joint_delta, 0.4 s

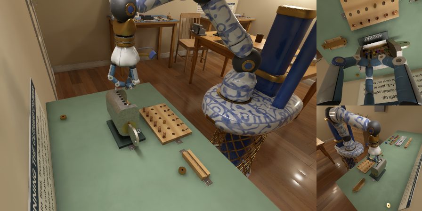R joints 44 40 53 81 -32 75 -33, 565 -94 191, -1 0 -100, 71 70 0, 6, tips 0 -11 132, 10 5 131, -10 6 131. Torso joints 495. Base. Camera 767 443 514, -44 -69 -58, -87 49 7

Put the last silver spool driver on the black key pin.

R451547475429479514499494t500506496i491496493m509495494 B500500500
